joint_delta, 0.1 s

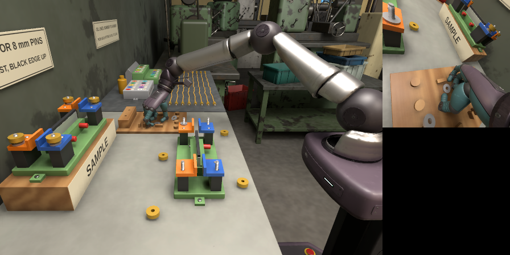R joints 55 65 36 54 5 62 -86, 612 -309 6, 0 0 -100, 71 70 0, 20, tips 16 22 107, 17 71 108, 6 44 74, -10 40 66, -21 39 60. Torso joints 625. Base. Camera 502 531 408, -3 -90 -44, -100 2 1

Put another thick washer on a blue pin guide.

R500503500501499496498500t500499500i500500500m500500500r500500499l500500500 B500500500
